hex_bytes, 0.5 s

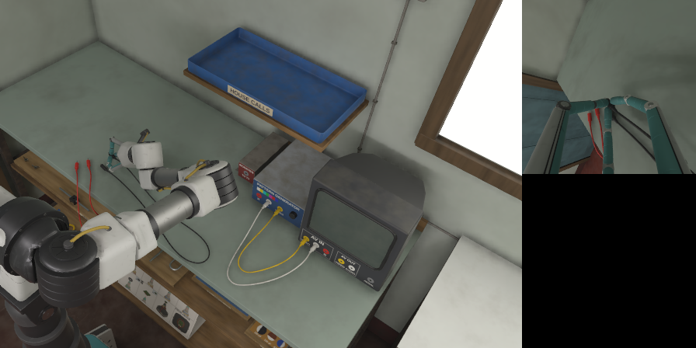R -402 1231 1154, -55 63 55, 44 78 -44, 7, tips 0 -8 198, 10 3 199, -11 4 199. Base. Camera 1283, 6 74 67, 100 -8 0

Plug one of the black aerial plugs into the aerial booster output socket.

8688497928028AE894FFF800800800800800800800800800800800800
